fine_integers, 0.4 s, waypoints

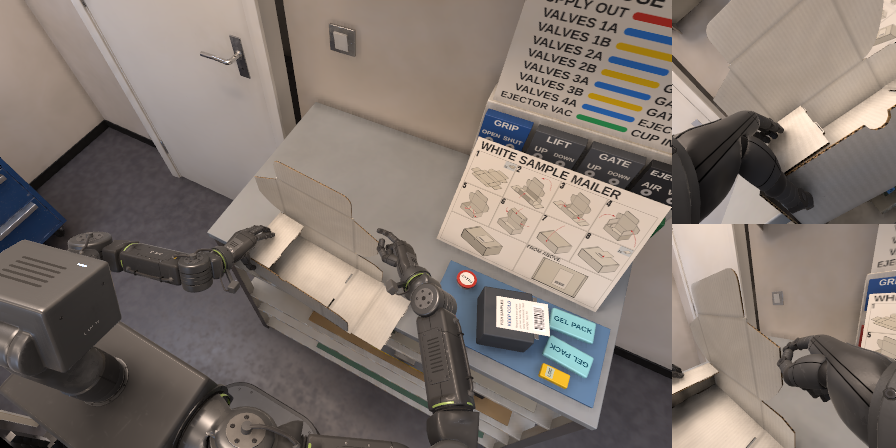R 543 -205 981, 1 76 -64, 94 20 26, 0, tips 27 65 80, 24 93 102, 4 33 53, -8 32 49, -19 31 46. L 457 84 892, 40 -14 -90, -91 3 -41, 81, tips 13 8 103, 18 -90 104, 3 -90 105, -11 -91 102, -24 -88 86. Base. Camera 104 -388 1838, 46 30 -84, 49 -87 -5
54270,-20490,98067,-14418,-20223,-9535,0,2743,6524,7951,2410,9259,10211,426,3347,5347,-831,3198,4902,-1850,3110,4550,45726,8393,89229,-19712,21034,-5740,8060,1338,784,10259,1796,-8951,10402,335,-8998,10514,-1067,-9051,10217,-2352,-8781,8577,0,0,0

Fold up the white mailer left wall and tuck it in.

55833,-25344,97067,-14430,-20223,-9495,0,2724,6571,7940,2443,9198,10144,438,3357,5413,-835,3211,4902,-1828,3107,4568,45665,8256,88324,-19891,21357,-5501,7115,1142,591,10262,1798,-8956,10400,592,-6509,10620,-1073,-9046,10221,-2329,-8794,8597,16,-13,0
